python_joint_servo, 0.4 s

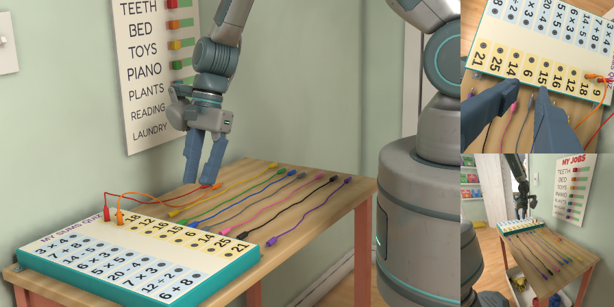R joints 15 36 117 44 28 60, 541 -53 139, 18 28 -94, 91 -41 5, 28. Torso joints 179. Base. Camera 187 1064 535, 23 -93 -29, -97 -22 -5
arm.servo_j([0.259, 0.630, 2.036, 0.762, 0.480, 1.047])
arm.gripper.move(0.028)
torso.move(0.179)
base.move(0.000, 0.000, 0.000)

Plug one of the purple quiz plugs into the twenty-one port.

arm.servo_j([0.370, 0.614, 2.169, 1.109, 0.563, 0.583])
